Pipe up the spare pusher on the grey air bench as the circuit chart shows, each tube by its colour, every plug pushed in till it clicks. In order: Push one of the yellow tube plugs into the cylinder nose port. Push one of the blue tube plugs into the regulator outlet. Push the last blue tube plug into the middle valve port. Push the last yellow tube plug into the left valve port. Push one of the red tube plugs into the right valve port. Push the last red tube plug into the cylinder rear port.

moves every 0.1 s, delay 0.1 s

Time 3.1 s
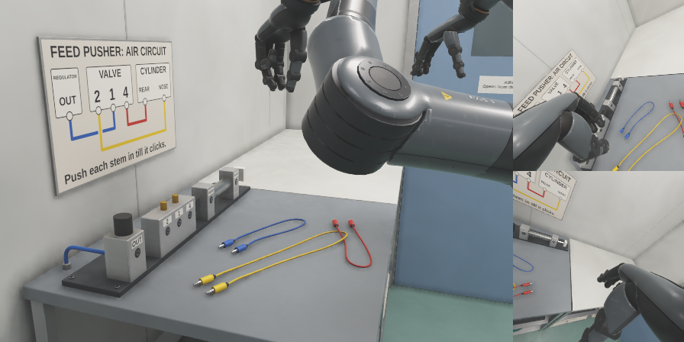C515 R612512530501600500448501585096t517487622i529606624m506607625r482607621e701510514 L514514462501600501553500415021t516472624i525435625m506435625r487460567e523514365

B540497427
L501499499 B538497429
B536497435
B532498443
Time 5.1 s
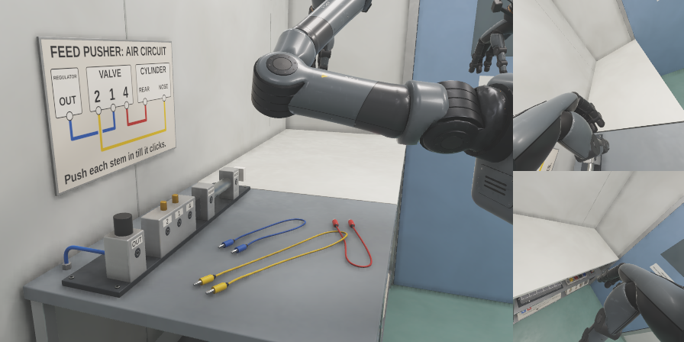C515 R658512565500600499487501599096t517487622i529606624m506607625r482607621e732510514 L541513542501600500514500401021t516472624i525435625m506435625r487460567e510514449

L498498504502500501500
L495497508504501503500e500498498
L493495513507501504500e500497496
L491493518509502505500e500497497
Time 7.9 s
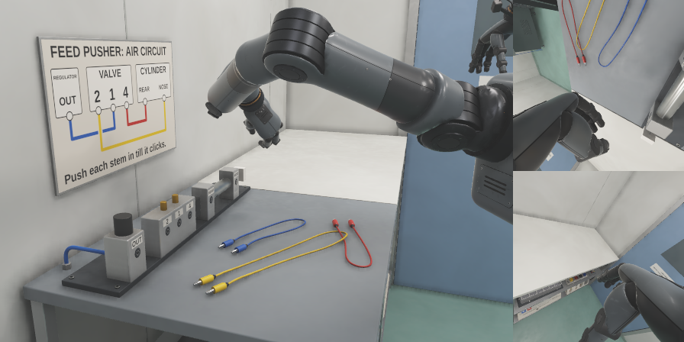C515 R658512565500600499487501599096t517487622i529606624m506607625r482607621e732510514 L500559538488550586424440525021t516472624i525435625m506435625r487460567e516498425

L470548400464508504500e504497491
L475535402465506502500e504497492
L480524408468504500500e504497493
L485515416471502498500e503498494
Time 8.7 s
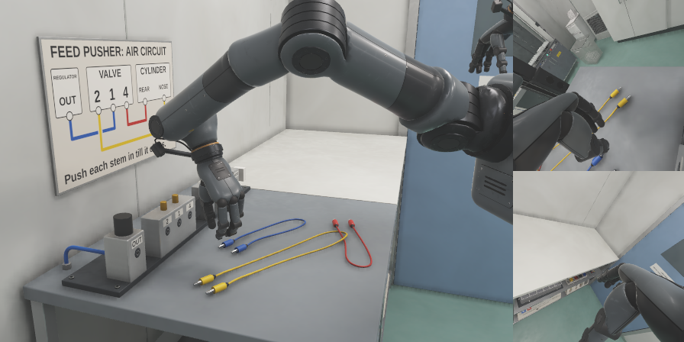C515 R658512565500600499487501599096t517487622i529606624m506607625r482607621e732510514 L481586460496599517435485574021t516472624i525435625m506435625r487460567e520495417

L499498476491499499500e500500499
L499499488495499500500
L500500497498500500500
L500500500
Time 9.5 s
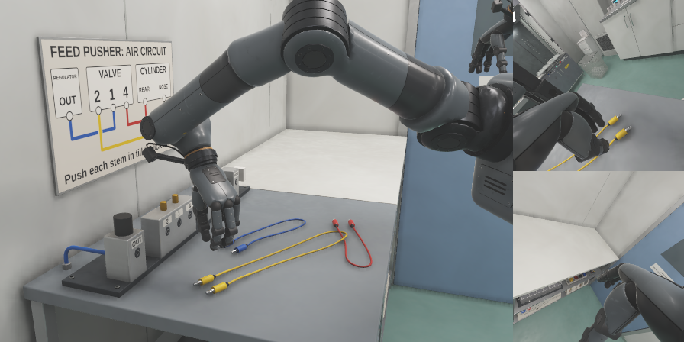C515 R658512565500600499487501599096t517487622i529606624m506607625r482607621e732510514 L480585447498600502434497575021t516472624i525435625m506435625r487460567e520494416

L497525493499499499500
L497526493499500499500
L497523495
L499520497
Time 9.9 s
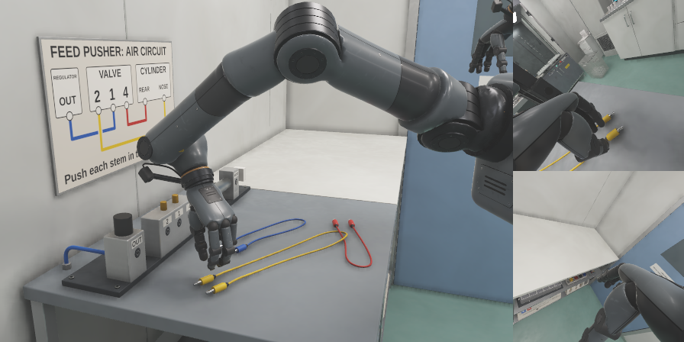C515 R658512565500600499487501599096t517487622i529606623m506607625r482607621e732510514 L479595444499600501434499575021t516472624i525435625m506435625r487460567e518497420

L500515498
L500511499
L500506499
Lt500495500i500502500m500503500
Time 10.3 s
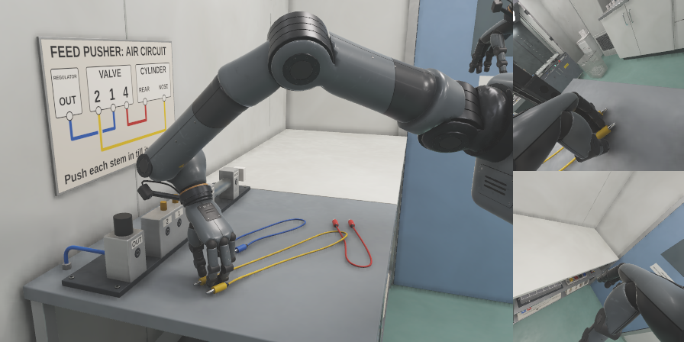C515 R658512565500600499487501599096t517487622i529606624m506607625r482607621e732510514 L478602443499600500433499575020t516472624i525435624m506435625r487460567e516500423

L500504500500500500500t500493499i500504500m500505500
hold
Lt501492499i500505500m500505500
Li500505500m500505500
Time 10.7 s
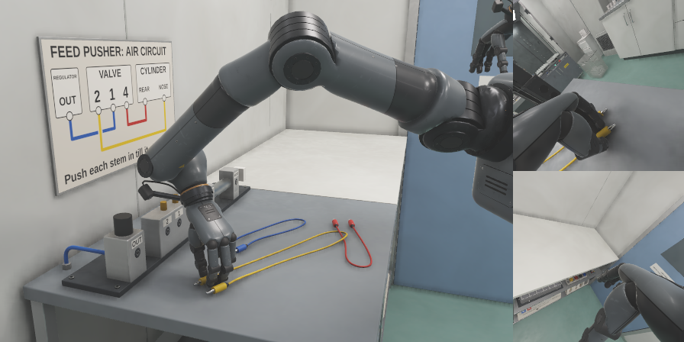C515 R658512565500600499487501599096t517487622i529606624m506607625r482607621e732510514 L479602443499600500433499574013t516468624i525437625m506439625r487460567e516500423

L498504502t500502500i500505500m500505500
L498504502t501496499i500502499m500502499
Lt502486495i500506497m500505497r500500497
Lt503476491i499509496m500508495
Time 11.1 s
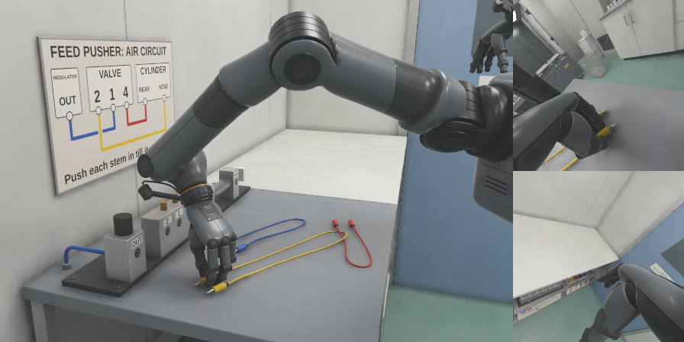C515 R658512565500600499487501599096t517487622i529606624m506607625r482607621e732510514 L479602443499600500433500574010t517467624i525440625m506442625r487460567e516500423

Lt503476490i499511496m500510495r500500497
Lr500500497
Lt503479491r500500497
Lr500500497
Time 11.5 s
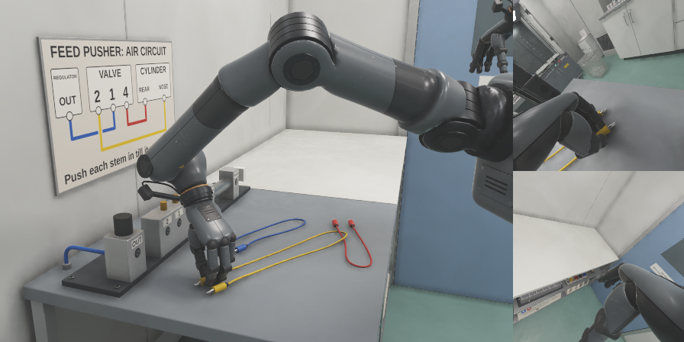C515 R658512565500600499487501599096t517487622i529606624m506607625r482607621e732510514 L479602443499600500433499574006t517463623i525440624m506442624r487460563e516500423

Li499512496r500500497
hold
L500502501r500499497
L500494501
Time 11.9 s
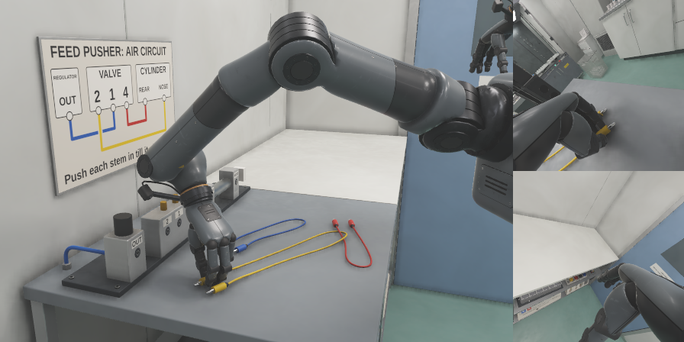C515 R658512565500600499487501599096t517487622i529606623m506607625r482607621e732510514 L479602443499600500433499574006t517463622i525440624m506442624r487460560e516500423

L500484501
L502471503502503501500t502479492r500499499
L505464509503506502500
L511468525504508503500
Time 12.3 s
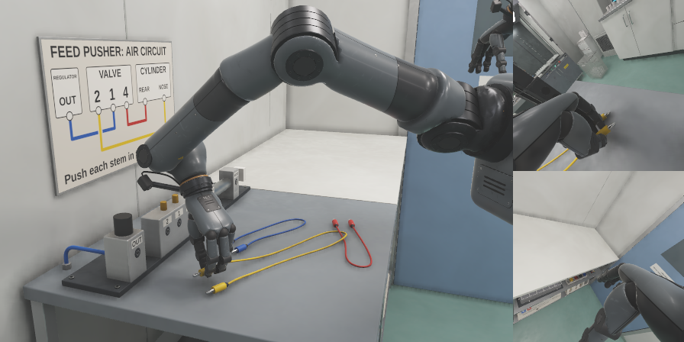C515 R658512565500600499487501599096t517487622i529606623m506607625r482607621e732510514 L479596444499600502435498576006t517463623i525440624m506442624r487459557e518497420

L516478542505511504500
L518489552506514504500e498504501
L519498555507515503500
L520501556509516503500t503482493i499509497m500509496r500499499
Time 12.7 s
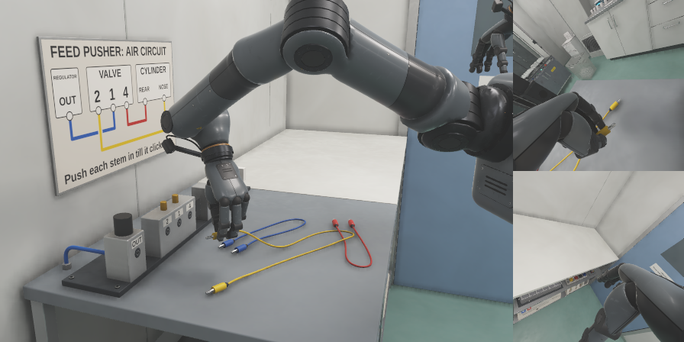C515 R658512565500600499487501599096t517487622i529606624m506607625r482607621e732510514 L485585460494599510449488585006t516464623i525440624m506442624r487458557e520494417

L520501556510517504500t503484494i499508497m500508496
L520501555510518503500t503486495i499507498m500507497
L520501556511519502500
L519501556511518502500
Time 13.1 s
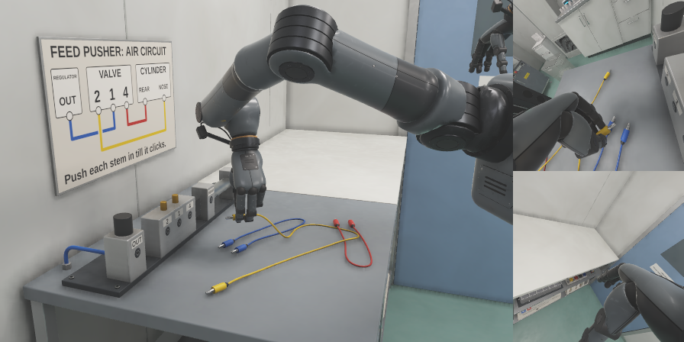C515 R658512565500600499487501599096t517487622i529606624m506607625r482607621e732510514 L494586485493597525473474593006t516464623i525440624m506442624r486457556e516498423

L518501555511518501500t502484494i499509497m500508496
L518501555511518500500t502482493i499510496m500509495
L518501555511517500500t502480492i499511496m500510495
L519501556510516500500t503479492m500511495
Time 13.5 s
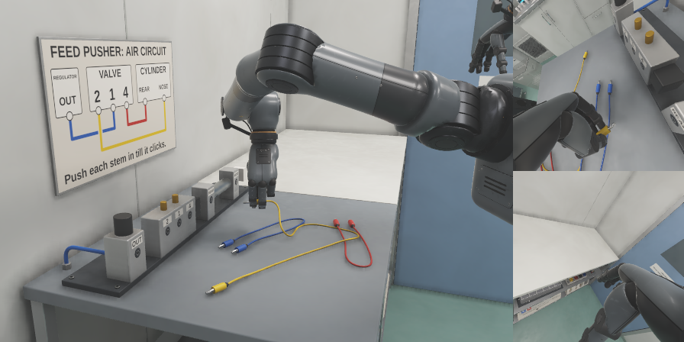C515 R658512565500600499487501599096t517487622i529606623m506607625r482607621e732510514 L502586510502591541500459591006t517464623i525440624m506442624r486457556e512504433

L518501555509515499500
L517502552508512498500e498512534
L515501547506510499500
L512500539505507499500
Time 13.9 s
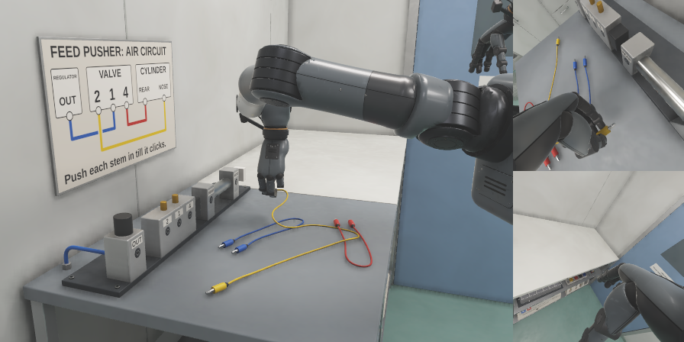C515 R658512565500600499487501599096t517487622i529606623m506607625r482607621e732510514 L511587535514585551518447583006t516464623i525440624m506442624r486457556e510510448

L510501529504504499500
L505500515502502500500
L501500504
hold
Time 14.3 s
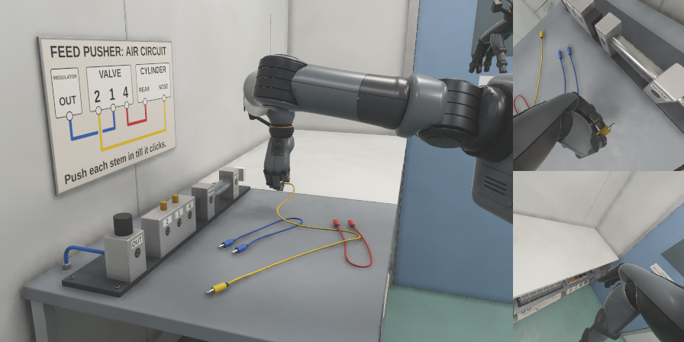C515 R658512565500600499487501599096t517487622i529606624m506607625r482607621e732510514 L516587548519582554524443578006t516464623i525440624m506442624r486457556e511514457

hold
hold
hold
L488502503
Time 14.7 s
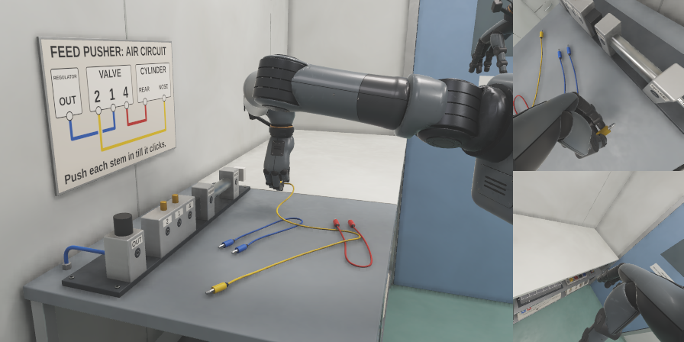C515 R658512565500600499487501599096t517487622i529606624m506607625r482607621e732510514 L515587548519582554524443578006t516464623i525440624m506442624r486457556e511514457

L476504507
L469505509500500501500
L469504510
L472502509501500501500
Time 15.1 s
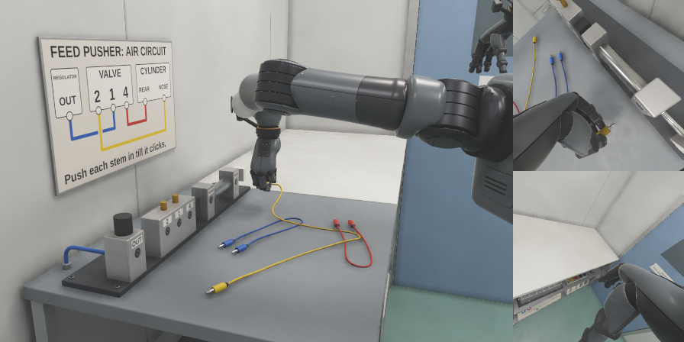C515 R658512565500600499487501599096t517487622i529606623m506607625r482607621e732510514 L505589551519582554524443578006t516464623i525440624m506442624r486457556e512516460

L476501507
L482500505
L487500504
L490500503
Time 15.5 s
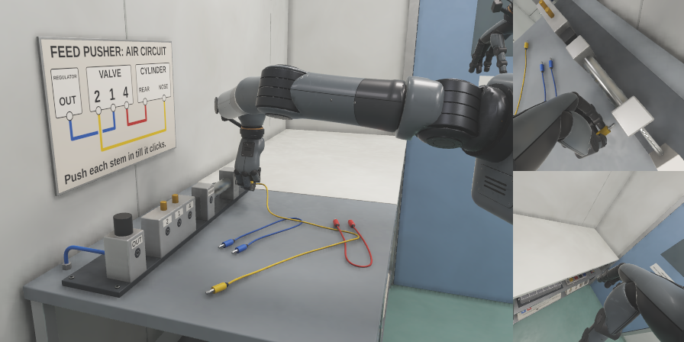C515 R658512565500600499487501599096t517487622i529606624m506607625r482607621e732510514 L495589554519582555524442578006t516464623i525440624m506442624r486457556e512519464

L492499503
L492499503
L492500503500500501500
L490499503t503481493i499510497m500510495
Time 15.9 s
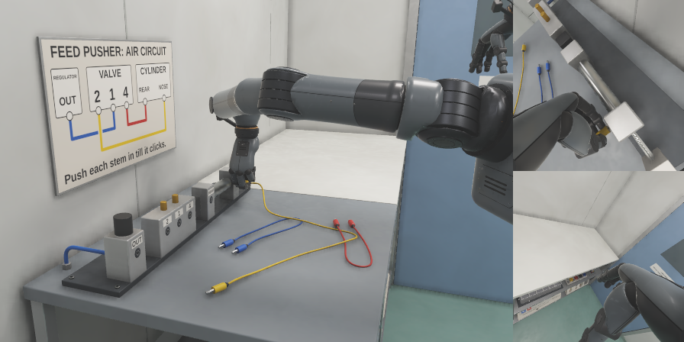C515 R658512565500600499487501599096t517487622i529606623m506607625r482607621e732510514 L492589556519582555525442578006t516464623i525440624m506442624r486457556e513520466

L489499504t504479491i499511496m500511494
L488499505
L488498506
L490498506t504480492
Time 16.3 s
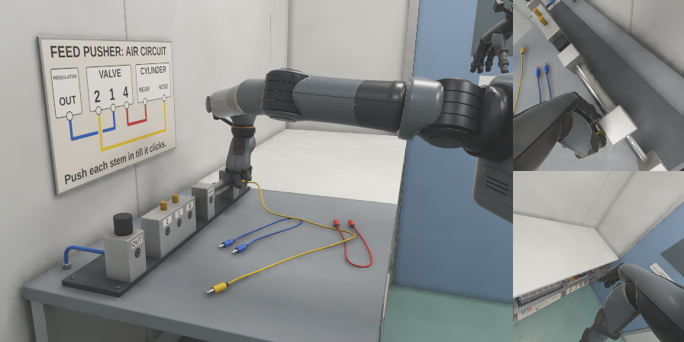C515 R659512564500600499487501599096t517487622i529606624m506607625r482607621e733510514 L490589557519582554525443578006t516463622i525439625m506441624r486457556e514521469

L492497505502498503500
L492498504503496506500
L493499503503495507500
L495499501503497505500
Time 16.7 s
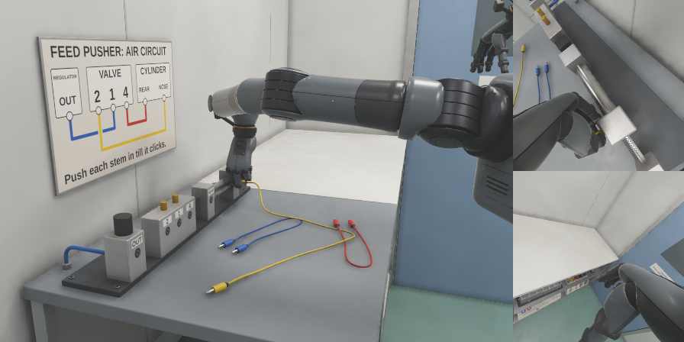C515 R659512564500600499487501599096t517487622i529606624m506607625r482607621e732510514 L490589557514582555525443578006t515462622i525439625m506440624r486457556e514520469

L498500500
L500500499501500499500
L502500498500501498500
L503500498t503479491m500511495
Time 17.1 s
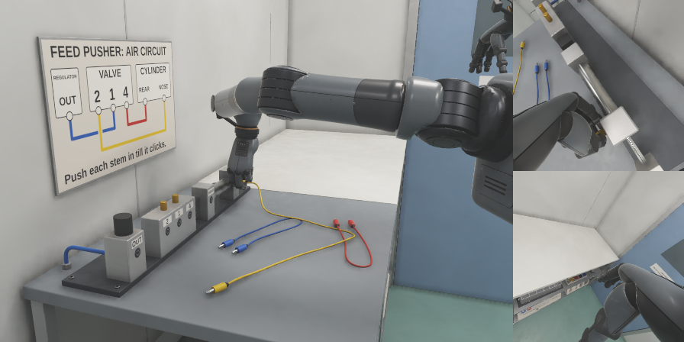C515 R658512565500600499487501599096t517487622i529606623m506607625r482607621e732510514 L490589557512581557524442578006t516463622i525440624m506441624r486457556e513519466

Lt502482493i499509497m500509496
Lt502480492i499510497m500510496
L502500499499501499500t503479491i499511496
hold
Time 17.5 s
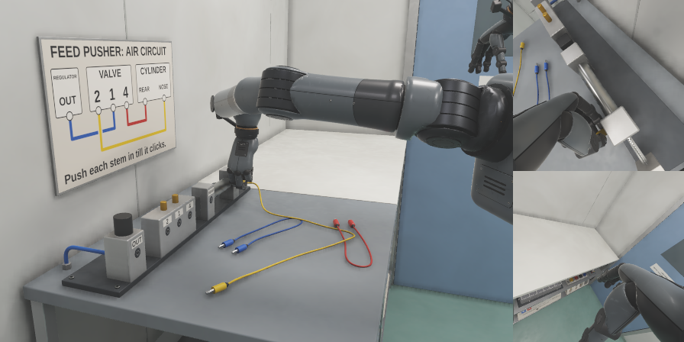C515 R658512565500600499487501599096t517487622i529606624m506607625r482607621e732510514 L490589556513581557525442578005t516463623i525440624m506441624r486457556e513519466

L502500499500500500500
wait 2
Lt502484494i499508497m500508496
Lt500494498i500503499m500503499
Lt500501500i500499500m500499500
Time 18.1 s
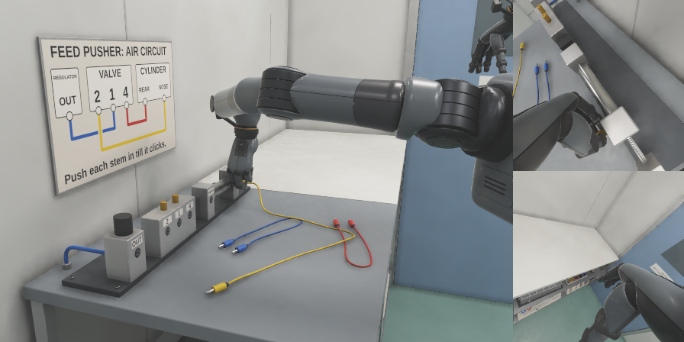C515 R658512565500600499487501599096t517487622i529606624m506607625r482607621e732510514 L490589556513581557525442578006t516463623i525440624m506441624r486457556e513519466

Lt500501500i500499500m500499500
Lt500501500i500498500m500498500
L502500500t500502500i500498500m500497500
Lt500504500i500496500m500496500
Lt500504500
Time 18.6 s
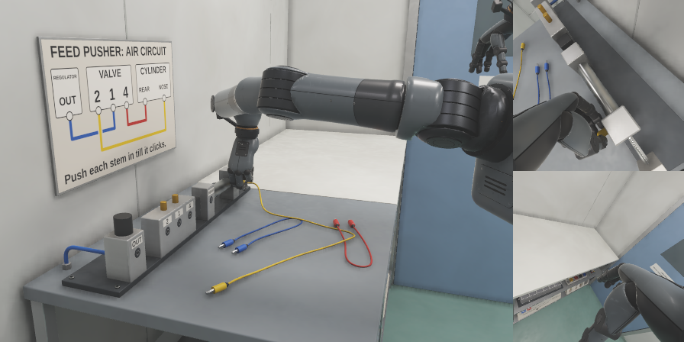C515 R658512565500600499487501599096t517487622i529606623m506607625r482607621e732510514 L491589556513581556525442578010t516465623i525438625m506439625r486457556e513519466

Lt500504500i500498500m500497500r500501503
Lr500502506
L500498498t500502501r500502507
L502489491r500502507
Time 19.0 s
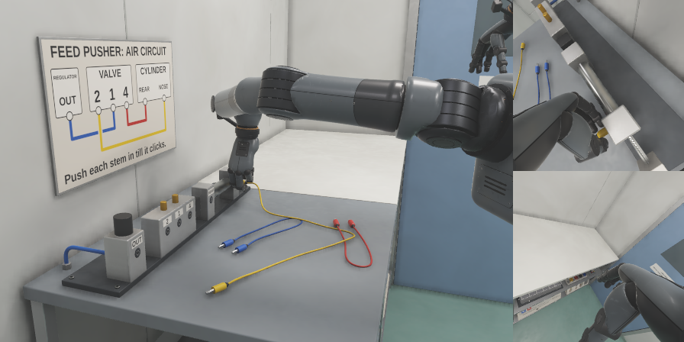C515 R658512565500600499487501599096t517487622i529606624m506607625r482607621e732510514 L491589556513582556525442578018t516470623i525435625m506435625r487458559e513519466

L504480481499499500500
L507473469496492500500t501501500r500500503
L510471460492484500500
L507478456488478500500r500500501
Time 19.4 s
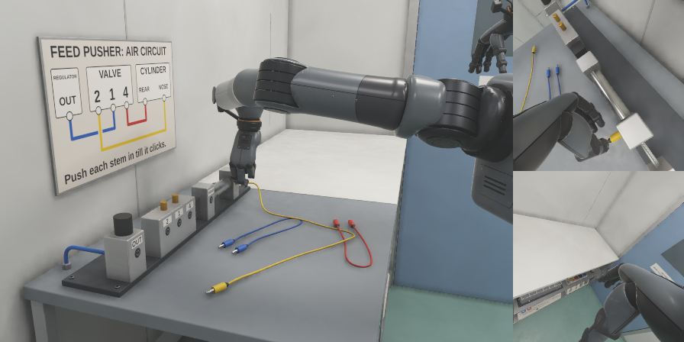C515 R658512565500600499487501599096t517487622i529606624m506607625r482607621e732510514 L492582548510583555521444580020t516471624i525435625m506435625r487460566e511514458

L503489456486474499500
L499498458485473498500
L496502460485473496500
L494504461486473495500
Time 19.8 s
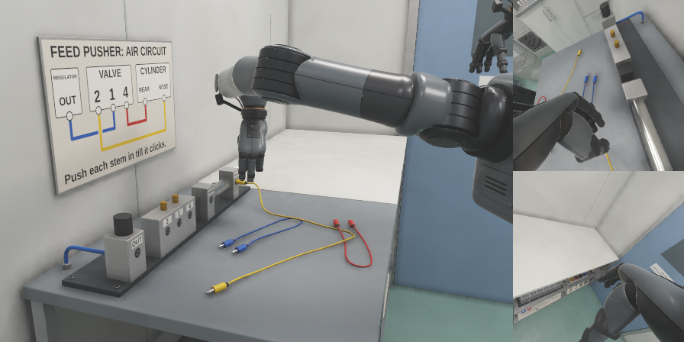C515 R658512565500600499487501599096t517487622i529606624m506607625r482607621e732510514 L493576528493592539489461591021t517472624i525435625m506435625r487460567e511510450

L494506460487473494500
L493509459487474492500
L492512458488474491500
L492518457490476492500
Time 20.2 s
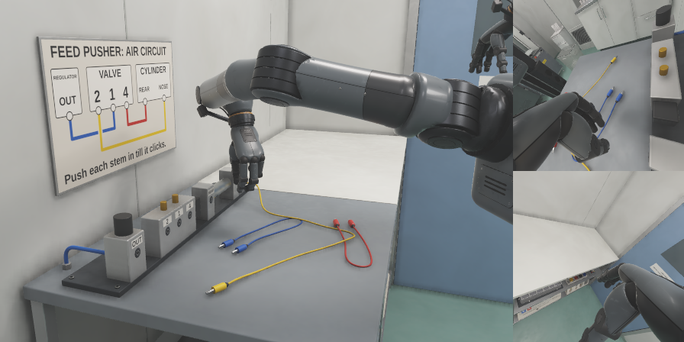C515 R658512565500600499487501599096t517487622i529606624m506607625r482607621e732510514 L490578510490598515450482585021t517472624i525435625m506435625r487460567e510510447

L492523457492479492500
L493523463495486494500
L496520472498494497500
L498511485
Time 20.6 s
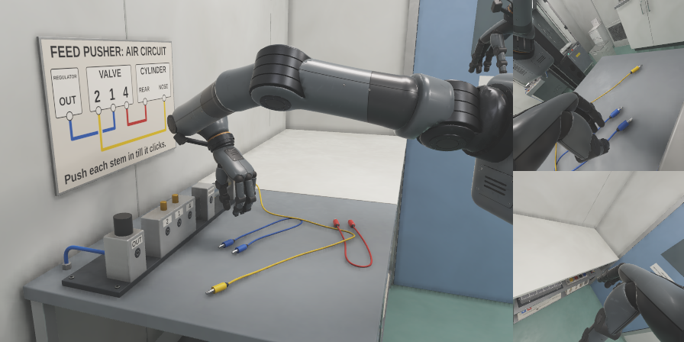C515 R658512565500600499487501599096t517487622i529606624m506607625r482607621e732510514 L487587492499600501426498567021t517472624i525435625m506435625r487460567e510511441

L500503495500500500500
L500500500
hold
L500502500
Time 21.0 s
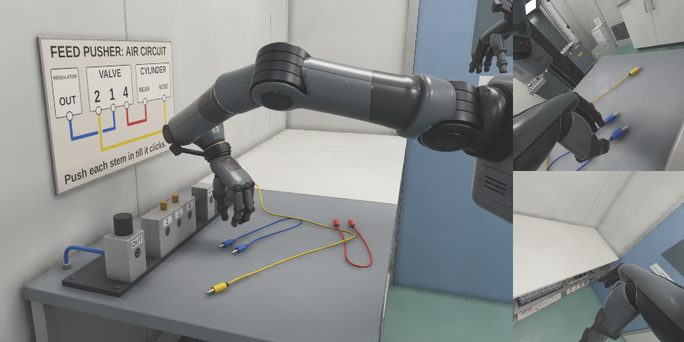C515 R658512565500600499487501599096t517487622i529606624m506607625r482607621e732510514 L487590488499600501425499566021t517472624i525435625m506435625r487460567e510510439

L499510496
L498519492
L498522493499500501500
L499521495
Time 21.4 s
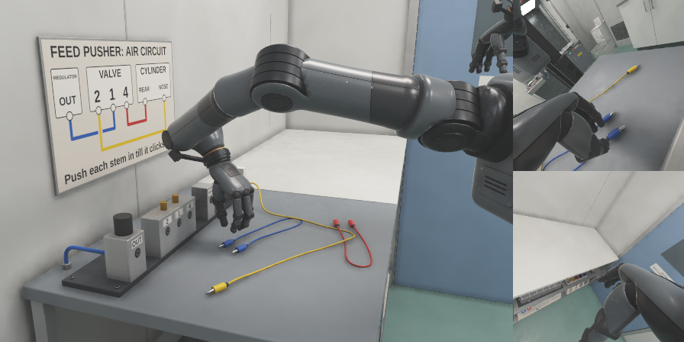C515 R658512565500600499487501599096t517487622i529606624m506607625r482607621e732510514 L486595486499600501425499566021t517472624i525435625m506435625r487460567e510511439

L499518497
L500513499
L500507500
L500504500t500497500i500502500m500502500
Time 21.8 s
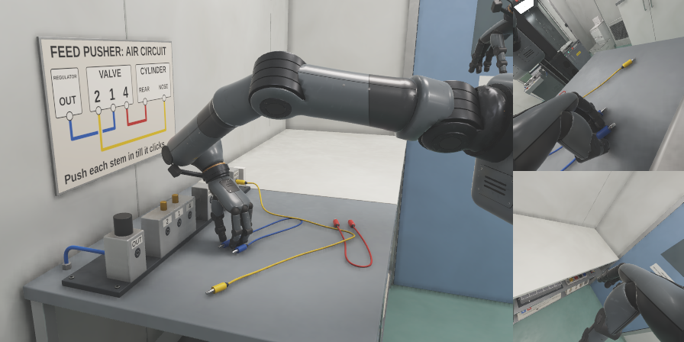C515 R658512565500600499487501599096t517487622i529606623m506607625r482607621e732510514 L486602485499600500425499566020t517472624i525435624m506435624r487460567e509514441

Lt500495500i500503500m500504500
Lm500504500
Lt500495500i500503500m500504500
Lt500495500i500504500m500504500
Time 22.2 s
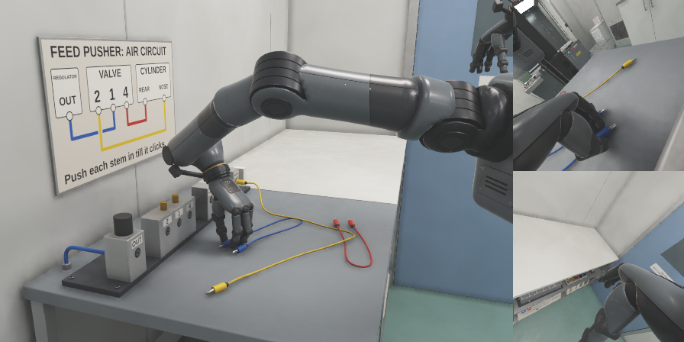C515 R658512565500600499487501599096t517487622i529606624m506607625r482607621e732510514 L486602485498600500425499566015t517469624i525436624m506438624r487460567e509514441

Lt500495500m500504500
Lt500494499i500504500m500505500
Lt500499499m500499500
Lt500489497i500504499m500503498r500500499
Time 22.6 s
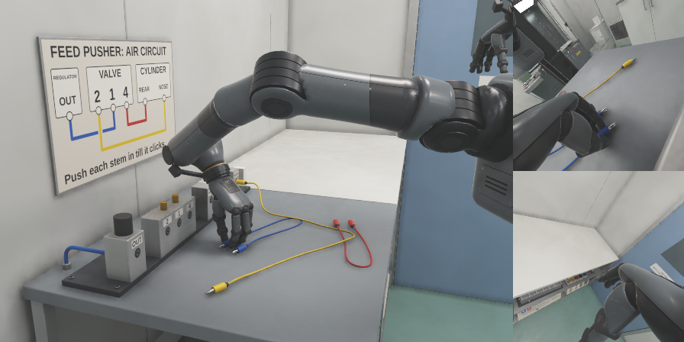C515 R658512565500600499487501599096t517487622i529606624m506607625r482607621e732510514 L486602485498600500424499566009t517467624i525439625m506442625r487460567e509514441

Lt502480493i499508497m500507496r500500497
Lt503474490i499511496m500512495
Lm500512494r500500497
Lm500512494r500500497
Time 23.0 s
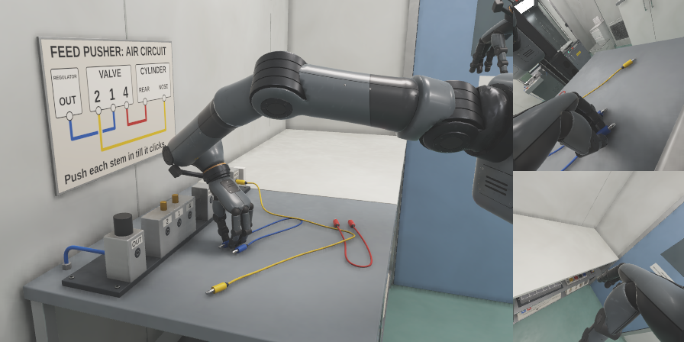C515 R658512565500600499487501599096t517487622i529606623m506607625r482607621e732510514 L486602485498600500425499566006t517464623i525440624m506442624r487460564e509514441

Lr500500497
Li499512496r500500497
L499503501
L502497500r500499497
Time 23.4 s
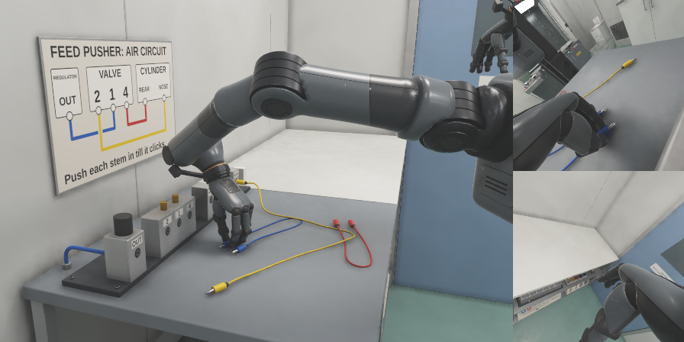C515 R658512565500600499487501599096t517487622i529606624m506607625r482607621e732510514 L486602485498600500425499566006t517464623i525440624m506442624r487460561e509514441

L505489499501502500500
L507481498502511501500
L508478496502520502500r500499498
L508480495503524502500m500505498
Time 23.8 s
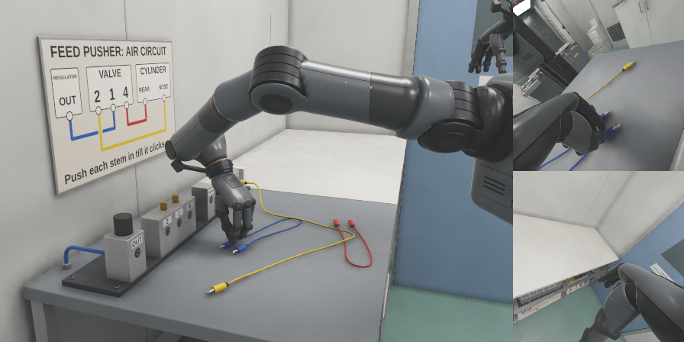C515 R658512565500600499487501599096t517487622i529606623m506607625r482607621e732510514 L488598484498600501430498571000t517454620i524445623m506448621r487459558e510510438

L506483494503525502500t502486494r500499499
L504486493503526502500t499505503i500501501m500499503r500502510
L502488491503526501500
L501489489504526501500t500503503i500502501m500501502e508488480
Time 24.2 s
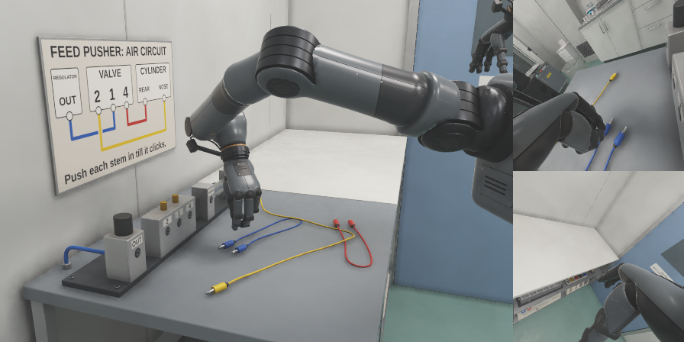C515 R658512565500600499487501599096t517487622i529606624m506607625r482607621e732510514 L490590482496600508461492592000t517454621i524444624m506448622r487459558e513503431

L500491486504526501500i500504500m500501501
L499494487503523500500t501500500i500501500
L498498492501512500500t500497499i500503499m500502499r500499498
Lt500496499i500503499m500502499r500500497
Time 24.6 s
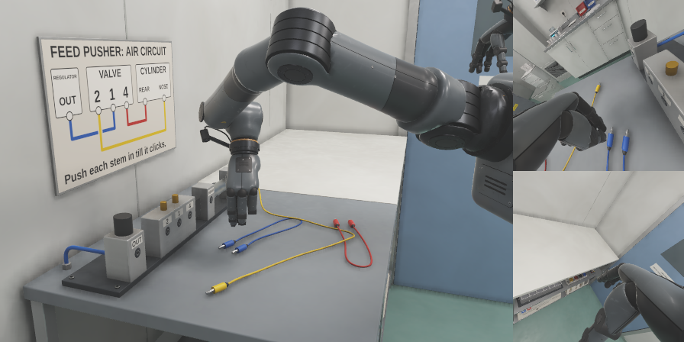C515 R658512565500600499487501599096t517487622i529606624m506607625r482607621e732509514 L490587476500599514499486599000t517458624i524445625m506448625r487460567e517498422

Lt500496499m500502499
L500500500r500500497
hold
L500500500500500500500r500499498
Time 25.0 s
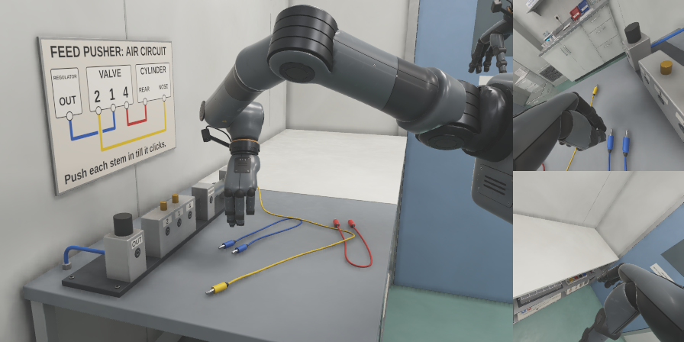C515 R658512565500600499487501599096t517487622i529606623m506607625r482607621e732510514 L490587476500599515501485599000t517457623i524446625m506449624r487460564e517498421

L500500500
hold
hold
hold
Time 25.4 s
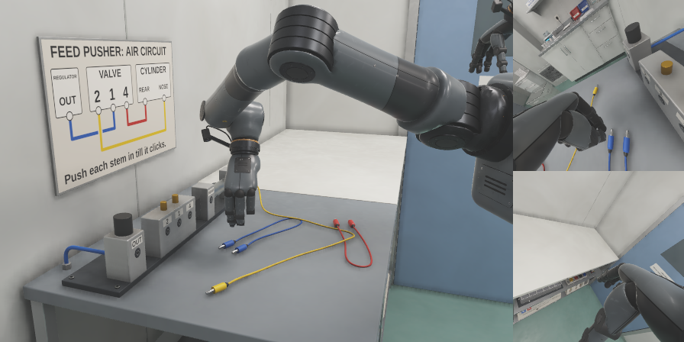C515 R658512565500600499487501599096t517487622i529606624m506607625r482607621e732510514 L490587476500599515501485599000t517457623i524446625m506449624r487459562e517498421

hold
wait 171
L502502503499490500500t500497499
L504504505497480500500t500501500i500499500m500498500r500500501
L504504506496476499500t500509500i501494500m500491500r500501503
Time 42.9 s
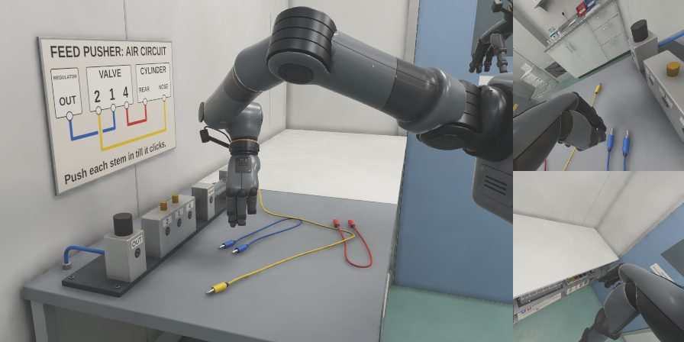C515 R658512565500600499487501599096t517487622i529606624m506607625r482607621e732510514 L491587477499599513491487599000t517457623i524446625m506449624r487459562e516498422

L504503506496476499500t500514500i501490500m500486500r500501505
L503503504497476499500i501490500
L503502503497476498500
L504502504497477498500
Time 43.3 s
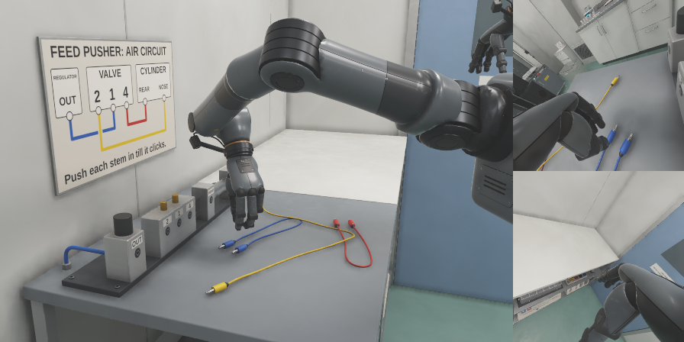C515 R658512565500600499487501599096t517487622i529606624m506607625r482607621e733510514 L492589479496600506455493589017t517470624i525436625m506436624r487460566e514502428

L503503505498477498500
L504504506498477498500t500501500
L504504505498480498500
L503502503499489499500
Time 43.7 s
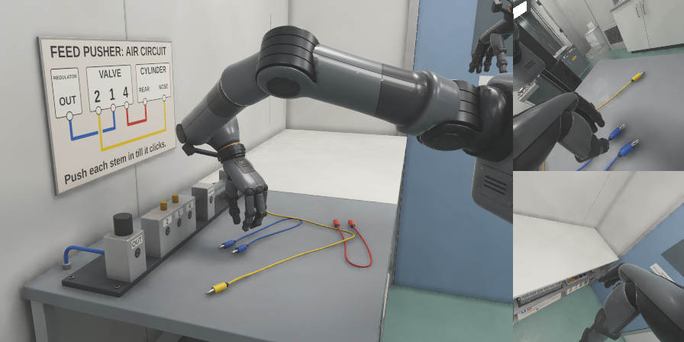C515 R658512565500600499487501599096t517487622i529606624m506607625r482607621e733510514 L494590481498600501427498569020t517471623i525434625m506435624r487460567e512504431

hold
hold
hold
L499510495
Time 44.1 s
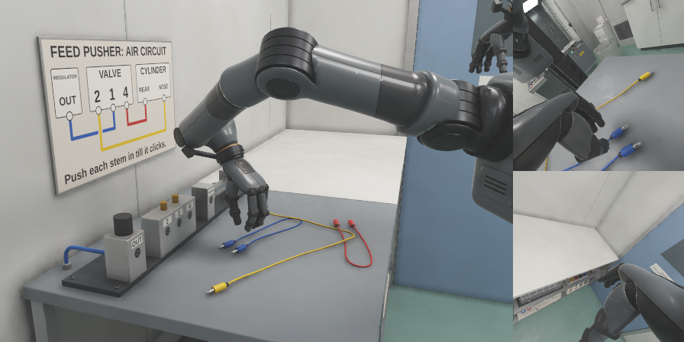C515 R658512565500600499487501599096t517487622i529606623m506607625r482607621e732510514 L494590481498600500423499564020t517472623i525434625m506435624r487460567e512505432

L498521491
L498524492500500499500
L499521494
L500517497
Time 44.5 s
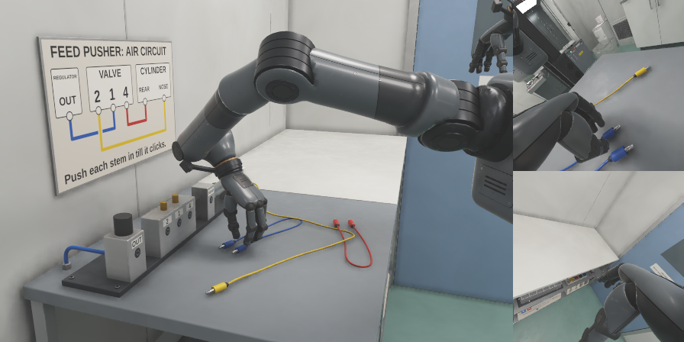C515 R658512565500600499487501599096t517487622i529606623m506607625r482607621e732510514 L494598479499600500423500564020t517472623i525434625m506435624r487460567e512506433

L500513499
L500507499
Lt500498500i500503500m500502500
Lt500495500i500504500m500504500
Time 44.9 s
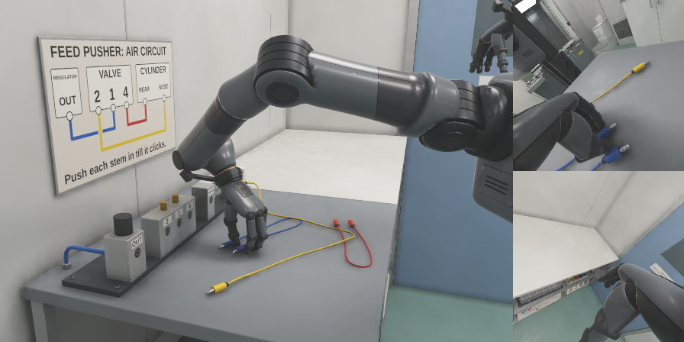C515 R658512565500600499487501599096t517487622i529606623m506607625r482607621e732509514 L494602478499600500423500564020t517472623i525436624m506435624r487460567e511508434

Li500504500m500504500
Lt500496500i500505500m500505500
L498504501t500496500i500505500m500505500
Lt500496500i499506500m500505500
